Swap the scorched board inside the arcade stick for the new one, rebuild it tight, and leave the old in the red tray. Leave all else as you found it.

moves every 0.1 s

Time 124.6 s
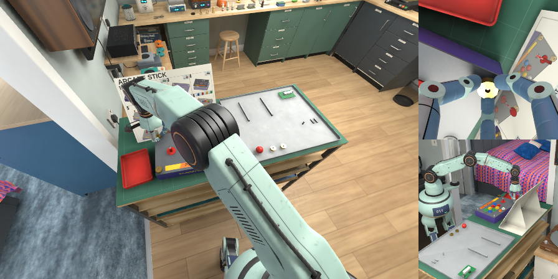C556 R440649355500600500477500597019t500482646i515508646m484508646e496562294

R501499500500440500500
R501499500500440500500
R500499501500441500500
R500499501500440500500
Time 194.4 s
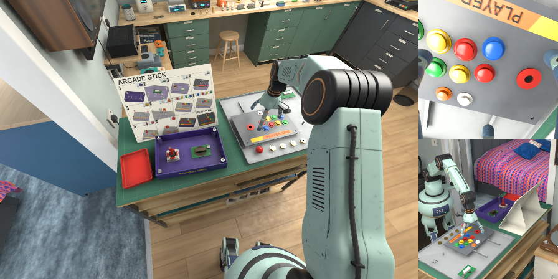C556 R565650385500600500400500493140t500422647i567538647m432539647e559551307

R476494488500510500500t500513500i489494500m510494500
R467493483500513500500t500509499i490495499m509495499
R457491478500513500500t500504500i490495500m509495500
R451490475500514500500t500504500i490494500m509495500
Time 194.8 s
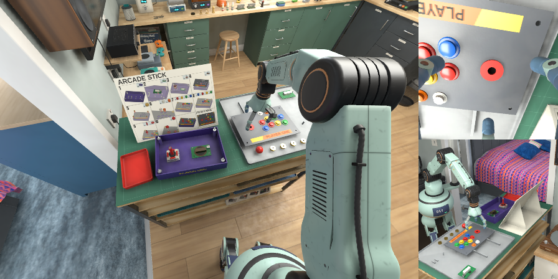C556 R550646376501600500401501512111t500435647i554531646m445532647e552543302

R448489473499514500500t500505500i489494500m510494500
R447489473499514501500t500506500i489494500m510494500
R447490473500514501500t500508500i489494500m510494500
R448491473499514501500t500508500i490494500m510494500
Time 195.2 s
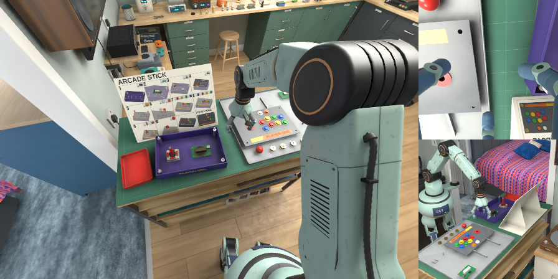C556 R527642364500600501405500533087t500443647i541524647m457525647e543534294

R448492473499514500500t500509500i490494500m510494500
R448492473499513500500t500508500i490494500m510494500
R446492473500514501500t500508500i490494500m511494500
R447493473500514501500t500511500i490494500m511494500
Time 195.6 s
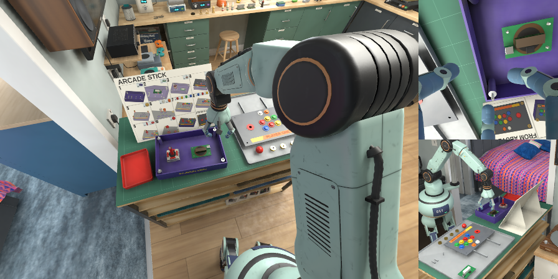C556 R504639353501600501414500552062t500453647i529517647m469518647e533529287

R447494473499514501500t500512500i491495500m511494500
R450498474499514501500t500512500i496497500m505497500
R464512481499514501500t500513500i497498500m505497500
R479525489499513500500t500504499m503499499
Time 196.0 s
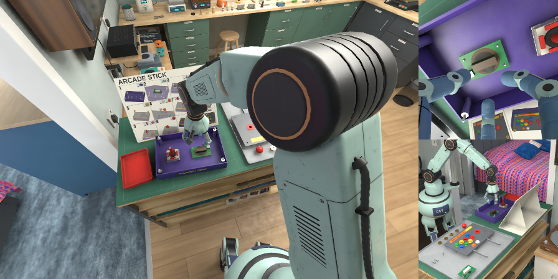C556 R486641343501600500427500568040t500469647i523513647m477513647e525528283

R492526496500511500500t500508497i488493495m513492495
R498518499500508501500t500505500i499500500m501499500
R500509500500504501500t500511497i489494495m511493495
R501503500t500520492i478488487m521488487
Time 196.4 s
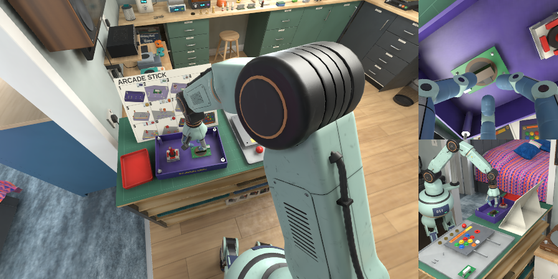C556 R485648343500600500434500575020t500478644i514508643m486508643e522532286

Rt500499501i505503502m495503502
hold
R500501500
R500506500
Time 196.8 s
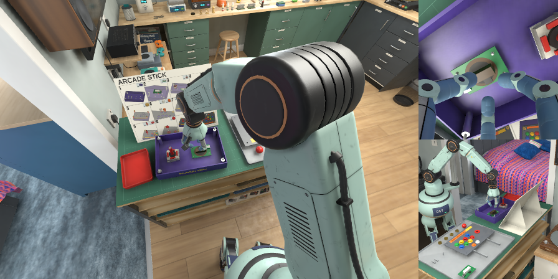C556 R485648343500600500434500575032t500475646i520512646m480511646e522532286

R500511500
R500514501
R500514501
R500513500
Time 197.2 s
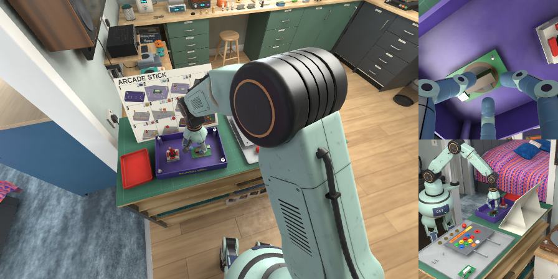C556 R485654343500600500434500575034t500475647i522513647m479512647e521534288

R500513500
R500512500
R500511500t500506500i495497500m506497500
R500507500t500512500i490494500m511494500
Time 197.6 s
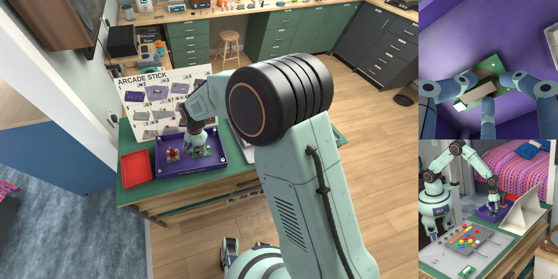C556 R485659343500600500434500575029t500478647i520511647m481511647e520537290

R500503500t500512500i490494500
Rt500504499i494497498m506497498
Rt500506496i491495495m509494494
Rt500509494i488493492m513491491
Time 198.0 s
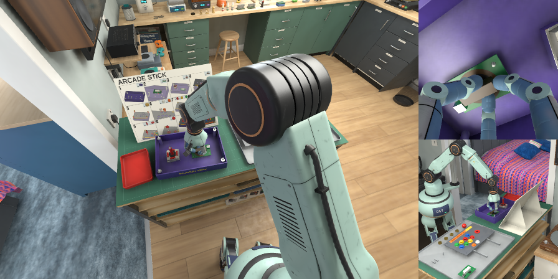C556 R485659343500600500434500575015t500484646i513508646m487508646e520537290

Rt500507496i492495495m510493494
Rm509494495
R500498500i493496496
R500496500m508494495
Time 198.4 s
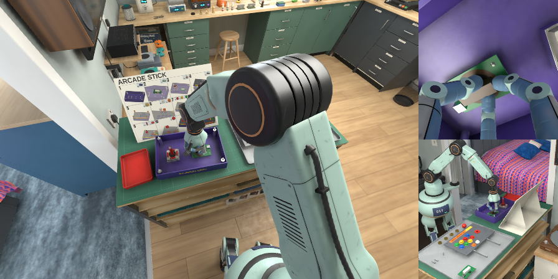C556 R485659343500600500434500575015t500484646i513507645m487508646e520537290

R500493500
R500491500
R498485499
R495479498500499500500
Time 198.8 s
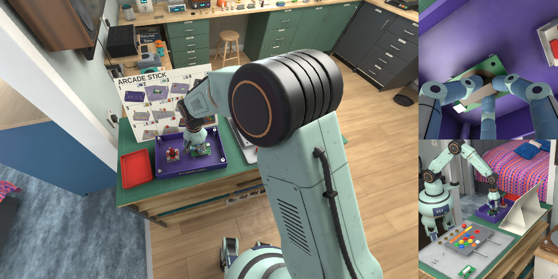C556 R484653342500600500434500575015t500484646i513507645m487508646e521535289

R491469496500493500500
R486461494500486500500
R476462490500477500500m508493495
R464470486500471500500t500509496i492496496m509492494
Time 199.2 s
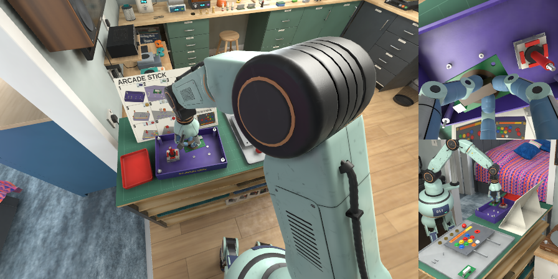C556 R476638339500600501416499555015t500484646i513507645m487508646e521529282

R454483482500468500500t500510495i490495495m511491493
R449495480499467500500t500511495i489494494m513490492
R447500479499467500500t500507497i494496497m508493495
R447501478500468500500t500508496i493496496m509492494
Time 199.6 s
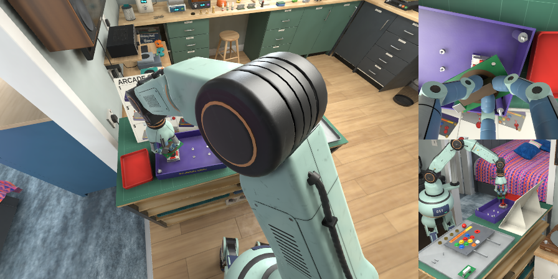C556 R454635330500600500400500509015t500484646i512507645m487507646e511531279

R447502478500468500500t500509495i492495495m510491493
R447505478500467501500t500508496i494497497m508493495
R451515480500468501500t500509496i493496496m509492494
R454524481500467501500t500510495i491495495m511491493
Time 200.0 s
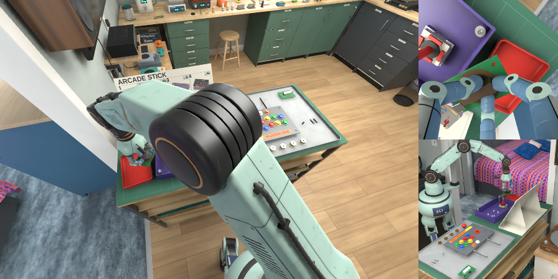C556 R432640321501600500408501461015t500484645i512507645m487507646e498539277

R463528485500467501500t500511495i490494494m513490492
R473528489500469501500
R482522493500474501500
R489515496500482500500
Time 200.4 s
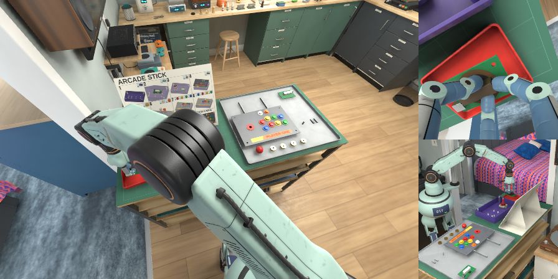C556 R421650317501600500433500426014t500484645i512507645m487507646e488550276

R495508497500490500500
Rt500509496i493495497m510491494
R501500500500500501500t500508497i496497498m508492495
hold
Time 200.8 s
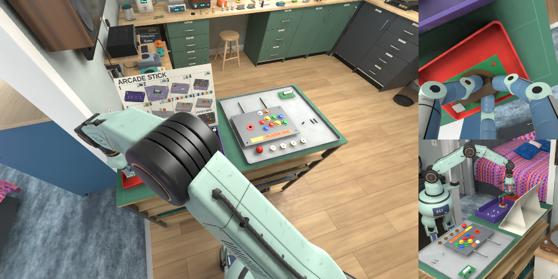C556 R420651316500600500437500422015t500483646i513507645m487507646e487551276

Rt500508496
R500501500
R500506501501500500500
R500512501
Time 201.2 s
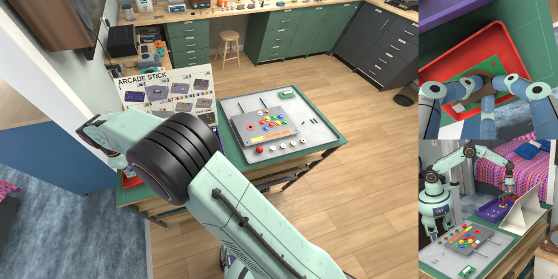C556 R420653317500600500437500423015t500483646i513507645m487507646e487551276

R500514501501499500500
R501515501
R501515501501499500500
R500514500502499500500
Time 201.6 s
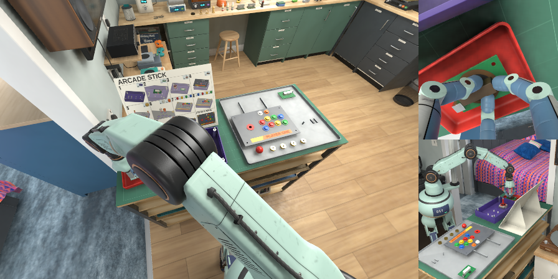C556 R420660317500600502438501422015t500483645i513507645m487507646e485554277

R500511500
R500507500501499500500t500507497i497497498m506494496
Rt500502499i499499499m502498499
R500501500t500499500i501501500m499501500
Rt500497500i503502500m497502500
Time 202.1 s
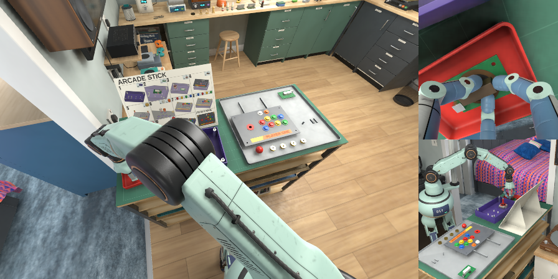C556 R420662317500600503439502421016t500482646i514507645m486507645e484556277

Rt500496500i503502500m496502500
R500501500
Rt500499500m497501501
Rt500501500
R500500500m497501502
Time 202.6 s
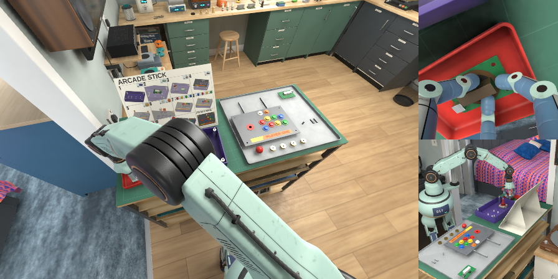C556 R420662317500600503439502421022t500479646i516509645m485508645e484556277

R500495500
R500487500m497501502
R499476500498500500500t500499500i501501500m498501500
R500468500497500500500t500498501i502502501m499501500
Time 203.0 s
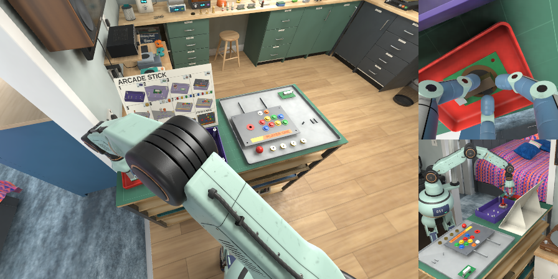C556 R420657317500600502439502421024t500480646i517509645m482510646e486553277

R500461501498500500500i503502501m499502500
R500458500
R500464500t500499500
R500473500
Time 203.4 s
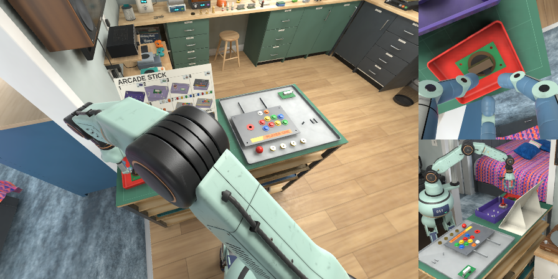C556 R420640317500600501439500421028t500478647i519511646m481511646e489546275

R500487500
R499496500
hold
R500500500
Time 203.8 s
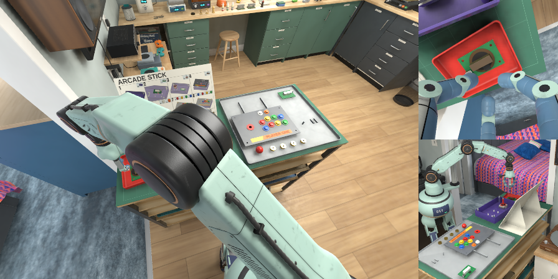C556 R420636317500600500439500421029t500477646i519511646m481511646e490545274

hold
B501498502
B503494505
B505490508
B507486511
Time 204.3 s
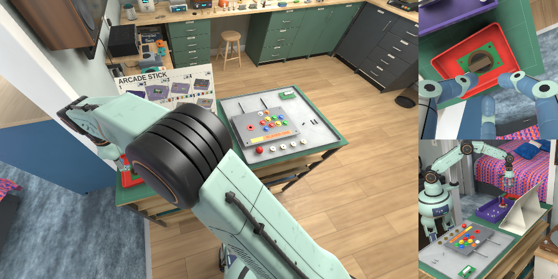C556 R420636317500600500439501421029t500477646i519511646m481511646e490545274

B509482515
B511478518
B513475521
B515472523
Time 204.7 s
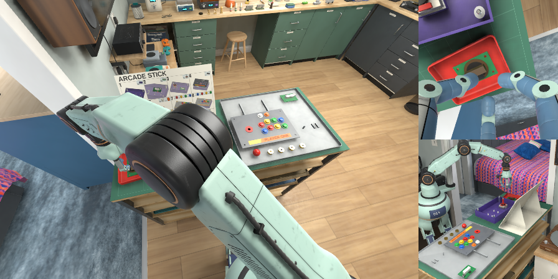C556 R420636317500600500439501421029t500477646i519511646m481511646e490545274

B516469525
B517467527
B518465529
B519464530
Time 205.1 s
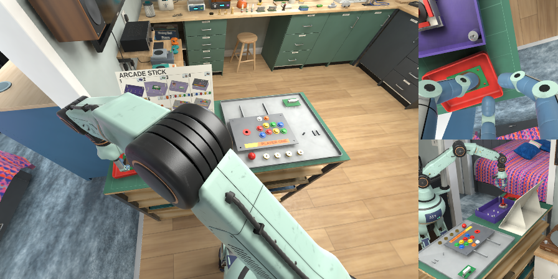C556 R420636317500600500439501421029t500477646i519511646m481511646e490545274

B520462531
B520462531
B520463531
B520463531
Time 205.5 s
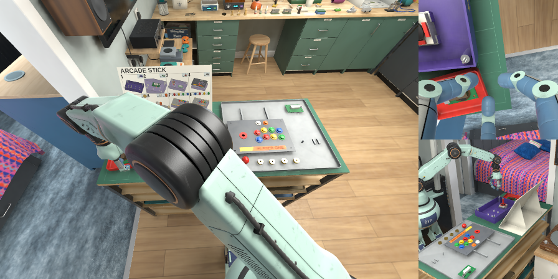C556 R420636317500600500439500421029t500477646i519511646m481511646e490545274

B519464530
B518465529
B518467528
B516469525
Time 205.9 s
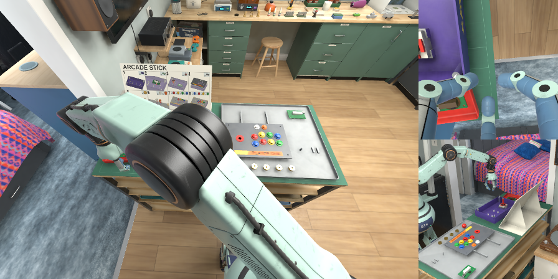C556 R420636317500600500439500421029t500477646i519511646m481511646e490545274

B515471523
B513474521
B511478519
B510482516
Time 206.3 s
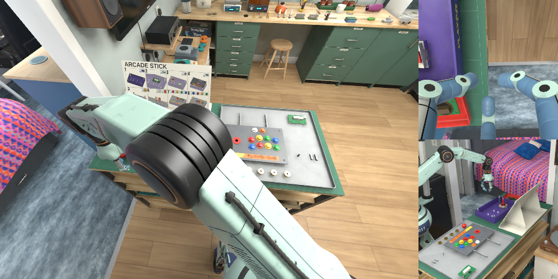C556 R420636317500600500439500421029t500477646i519511646m481511646e489545274

B508485512
B505489509
B503493506
hold
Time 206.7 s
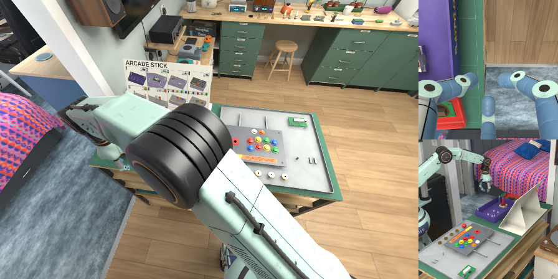C556 R420636317500600500439500421029t500477646i519511646m481511646e489545274

hold
hold
hold
hold
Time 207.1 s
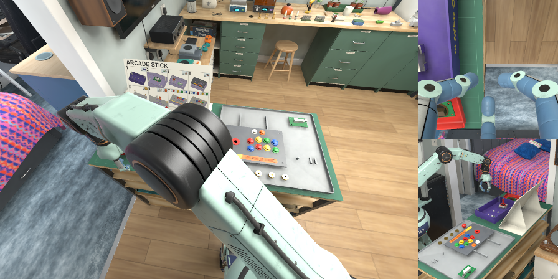C556 R420636317500600500439500421029t500477646i519511646m481511646e490545274

R507500503500504500500t500498500i502501500m497501500
R515501506500508500500
R525502510500512500500t500498500m498501500
R535502514500515500500
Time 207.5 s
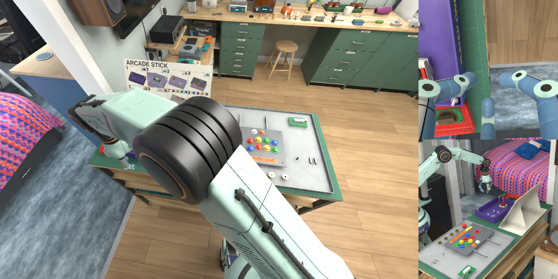C556 R426637319500600500431500428033t500476646i521512646m478512646e494542275

R546503519500517500500
R554503522500518500500
R559504523500518500500
R560504524500517499500
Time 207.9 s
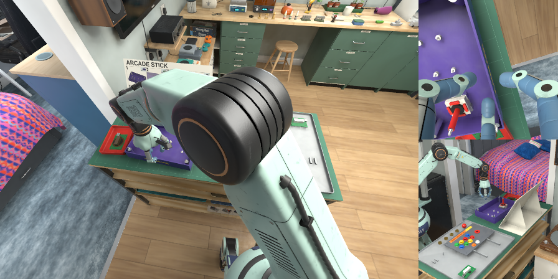C556 R449638328499600500414500449034t500475646i521512646m478512646e506534278

R559503524500517499500
R559503524500518499500
R559504523500517499500
R559504523500517499500
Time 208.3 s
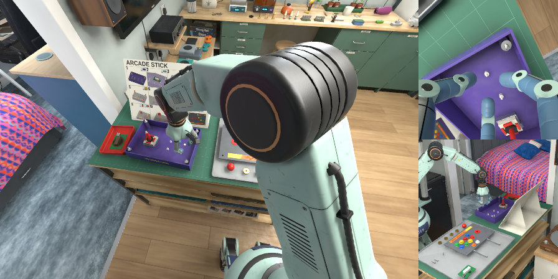C556 R475640339500600500404500473034t500475646i521512646m478512646e519530282

R559504523500517500500
R559504523500517500500
R559504523500517499500
R559504523500517499500
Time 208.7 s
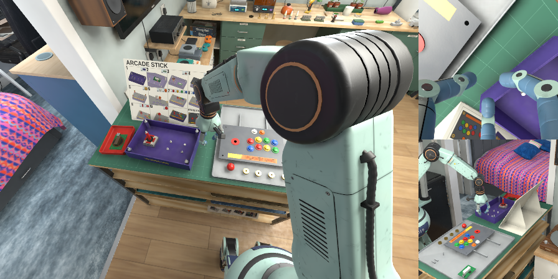C556 R500642349500600500400500498034t500475646i521512646m478512646e531528286

R560504523500518499500
R560504522500518499500
R561504521500517499500
R560504521501517499500
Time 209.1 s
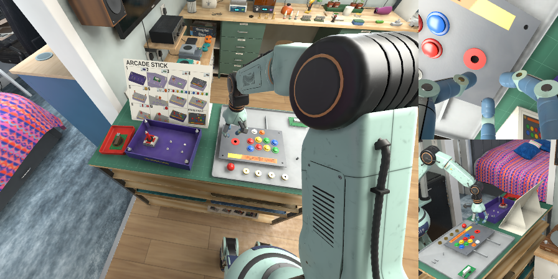C556 R526644358500600499403500525034t500475646i521512646m478512646e542530290

R560504521501517499500
R560504521500517499500
R560504520500517500500
R560505520500517500500
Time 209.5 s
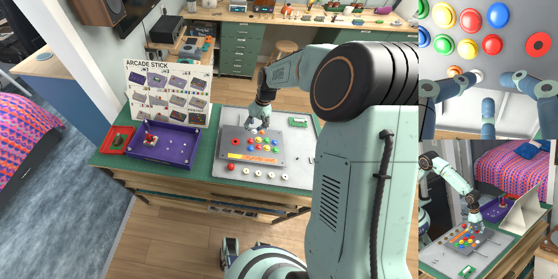C556 R552645367500600500413500549034t500475646i521512646m478512646e553535296

R560504520501518499500
R561504521501518499500
R560504520500517499500
R560505520500517499500
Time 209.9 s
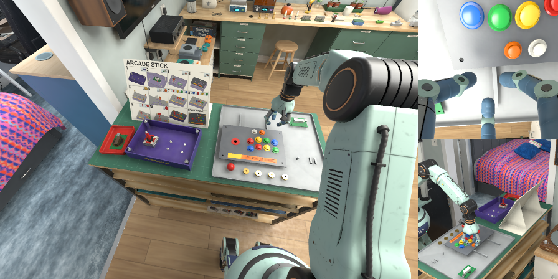C556 R579647376500600499429500570034t500475646i521512646m478512646e565544302

R559504520501517499500
R558504519501517500500
R549504516500517500500
R539504513500517499500
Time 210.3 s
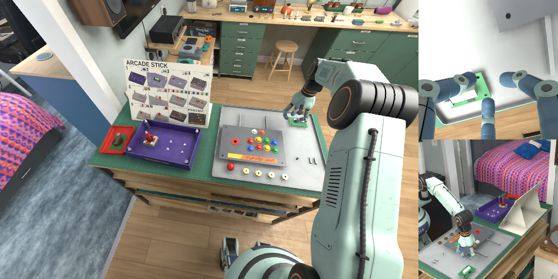C556 R603649385499600499449500586034t500475646i521512646m478512646e577559307

R528502510501514499500
R518501507501510499500
R508500503
R503501501
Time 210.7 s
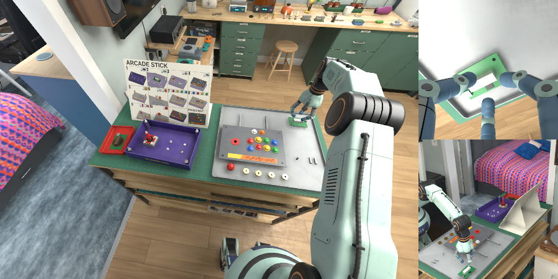C556 R612649388500600500463500593034t500475646i521512646m478512646e581567309

R500500500500500500500
R500500500
hold
hold
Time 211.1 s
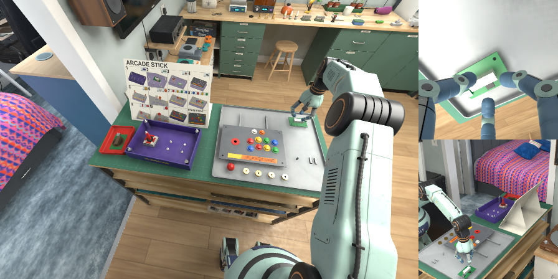C556 R612649388500600500463500593034t500475646i521512646m478512646e582567309

R500505502
R501509504
R501512505
R501512504501501500500
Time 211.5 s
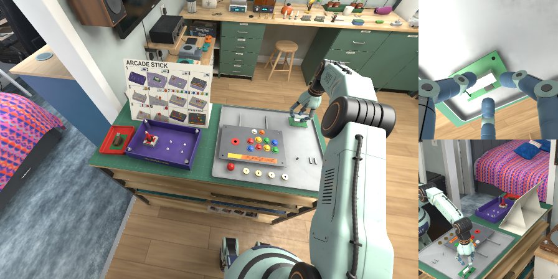C556 R612653389500600500463500593034t500475646i521512646m478512646e582571310

R501512502
R501511502
R501511501
R500510500t500506500i496498500m505497500
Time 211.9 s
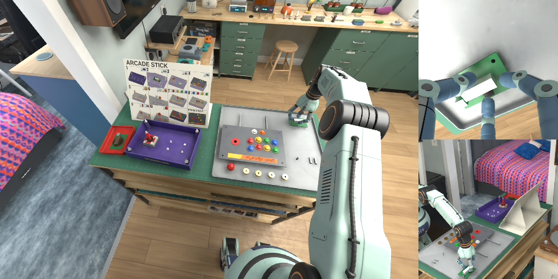C556 R612658390500600500464500593033t500475646i521512646m478512646e582574311

R500507500t500512500i491495500m510494500
R500504500t500511500i491494500m510494500
Rt500502499i497498499m504498498
Rt500505497i493496496m508495495
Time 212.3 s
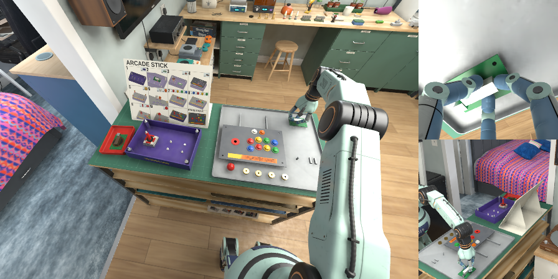C556 R612660390500600500464500593018t500483647i515508646m485509647e583575311

Rt500510494i488493492m513492491
Rt500508496i491495495m510494495
Ri492496496
R500497500
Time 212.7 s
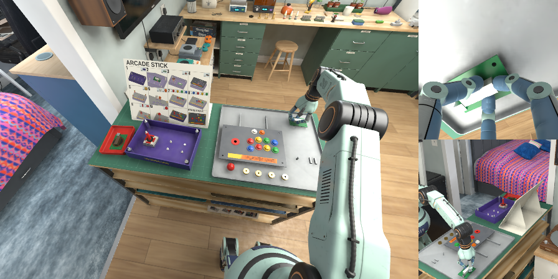C556 R612660390500600500464500593015t500485646i513507645m486508646e583575311

R500493500m509493495
R500489500
R500485500
R500483500
